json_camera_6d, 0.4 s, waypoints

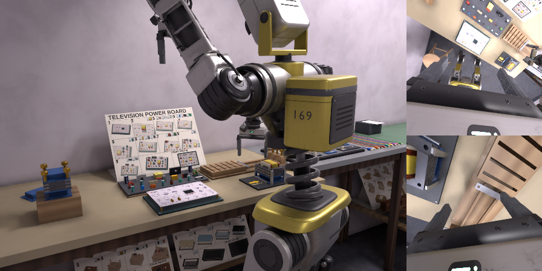R 220 83 1517, 2 98 21, -92 -7 38, 110. L -89 -253 1136, 2 98 22, 70 -17 70, 110. Base. Camera 489, -2 -98 -22
{"right": {"position": [0.220, 0.083, 1.517], "rotation": [-0.385, 0.204, -0.900, -0.923, -0.065, 0.380], "gripper": 0.110}, "left": {"position": [-0.089, -0.253, 1.136], "rotation": [-0.717, -0.138, 0.683, 0.697, -0.168, 0.697], "gripper": 0.110}, "base": [0.000, 0.000, 0.000]}

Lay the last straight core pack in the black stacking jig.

{"right": {"position": [0.191, 0.086, 1.548], "rotation": [-0.878, 0.122, -0.464, -0.479, -0.177, 0.860], "gripper": 0.110}, "left": {"position": [-0.089, -0.253, 1.136], "rotation": [-0.717, -0.137, 0.684, 0.697, -0.168, 0.697], "gripper": 0.110}, "base": [0.000, 0.000, 0.000]}
